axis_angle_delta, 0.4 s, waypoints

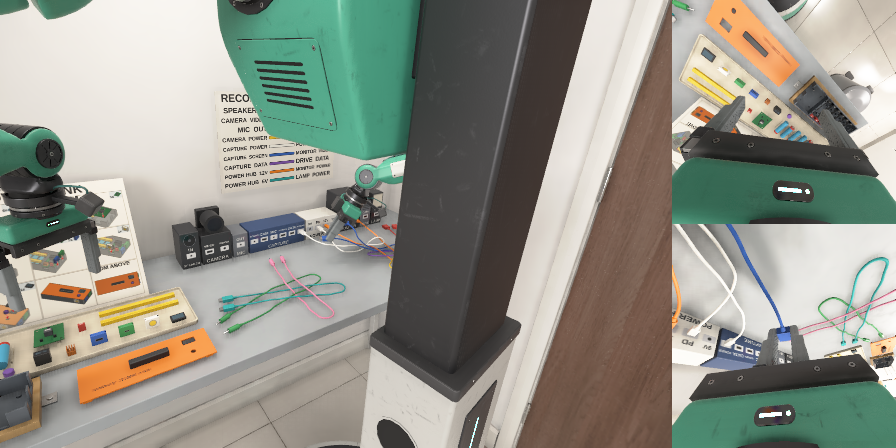R 420 -313 89, 30 40 -87, -80 60 1, 19. L 368 341 212, 0 0 -100, -41 91 0, 110. Base. Camera -291 397 548, 64 -66 -39, -70 -71 5

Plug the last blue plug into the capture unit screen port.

right position: 4.5 2.3 0.0; rotation: 0.00 0.00 -1.00 25.3; gripper: 0.0
left position: 0.0 0.0 0.0
base: 0.0 0.0 0.0
